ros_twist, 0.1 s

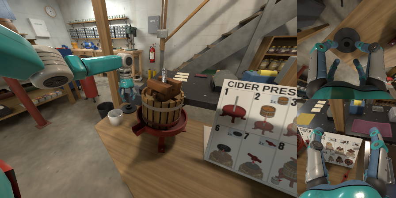R 484 -365 1106, 77 28 -57, -13 -80 -58, 126, tips 0 -72 123, 73 0 123, 0 89 114, -89 0 114. L 524 441 804, -1 1 -100, 23 -97 -2, 58, tips 0 36 123, 35 0 123, 0 -35 123, -35 0 123. Base. Head 33 30. Camera 152 49 1098, 73 47 -50, 55 -84 0

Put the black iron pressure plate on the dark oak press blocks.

right_twist: {linear: {x: 0.000, y: 0.000, z: 0.000}, angular: {x: 0.00, y: 0.00, z: 0.00}}
right_gripper: {position: 0.126}
right_thumb: {thumb_x: 0.000, thumb_y: 0.000, thumb_z: 0.000}
right_index: {index_x: 0.000, index_y: 0.000, index_z: 0.000}
right_middle: {middle_x: 0.000, middle_y: 0.000, middle_z: 0.000}
right_ring: {ring_x: 0.000, ring_y: 0.000, ring_z: 0.000}
left_twist: {linear: {x: 0.001, y: -0.004, z: -0.122}, angular: {x: -0.07, y: -0.04, z: 0.09}}
left_gripper: {position: 0.058}
left_thumb: {thumb_x: 0.000, thumb_y: 0.000, thumb_z: 0.000}
left_index: {index_x: 0.000, index_y: 0.000, index_z: 0.000}
left_middle: {middle_x: 0.000, middle_y: 0.000, middle_z: 0.000}
left_ring: {ring_x: 0.000, ring_y: 0.000, ring_z: 0.000}
cmd_vel: {linear: {x: 0.000, y: 0.000}, angular: {z: 0.00}}
head: {pan: 0.00, tilt: 0.00}
